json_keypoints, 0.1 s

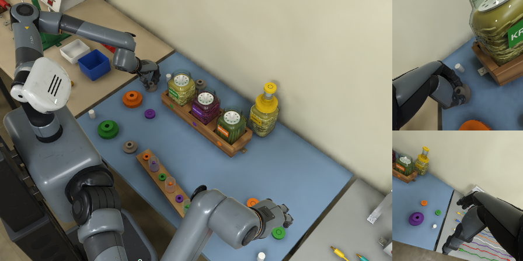R 338 -503 330, 0 0 -100, 100 0 0, 96, tips 17 -13 122, 29 106 123, 6 107 125, -18 107 121. L 508 284 29, 1 0 -100, -96 -27 -1, 22, tips 17 -26 124, 25 -62 125, 6 -66 125, -13 -40 67. Base. Camera -1 -706 1207, 35 47 -81, 81 -58 1
{"right": {"points": [338.2, -503.3, 449.8, 280.2, -503.3, 329.8, 396.2, -503.2, 329.8], "thumb": [16.8, -12.7, 121.9], "index": [29.1, 106.0, 123.5], "middle": [5.6, 107.0, 124.6], "ring": [-18.0, 106.8, 121.1]}, "left": {"points": [507.0, 284.2, 149.4, 487.6, 278.2, 29.3, 528.5, 289.5, 29.6], "thumb": [16.7, -25.5, 123.7], "index": [24.9, -62.5, 125.0], "middle": [5.6, -66.4, 124.6], "ring": [-13.1, -40.2, 67.1]}, "base": [0.0, 0.0, 0.000]}

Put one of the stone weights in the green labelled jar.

{"right": {"points": [338.3, -503.4, 449.8, 280.3, -503.4, 329.7, 396.3, -503.3, 329.8]}, "left": {"points": [507.0, 284.3, 149.7, 496.3, 280.7, 29.6, 519.7, 287.1, 29.8], "thumb": [17.3, -36.0, 121.8], "index": [24.9, -60.4, 123.5], "middle": [5.6, -60.7, 123.3], "ring": [-13.1, -40.2, 64.1]}}
